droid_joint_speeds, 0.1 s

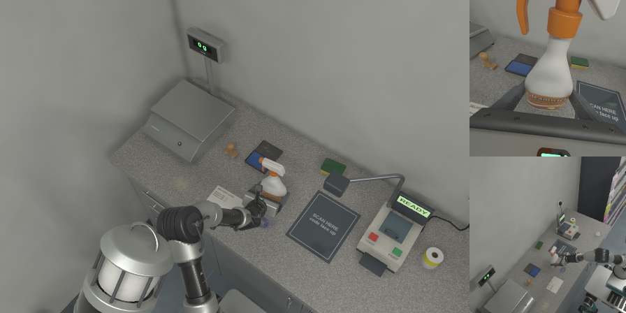R joints -59 43 -42 122 -9 -28 -141, 604 206 119, 79 15 -60, 18 -98 0, 103. Torso joints 290. Camera -57 -220 1566, 40 37 -84, 61 -79 -6

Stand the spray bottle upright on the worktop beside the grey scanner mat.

[0.00, -0.02, -0.01, 0.01, -0.01, 0.00, 0.00, 0.27, 0.000]
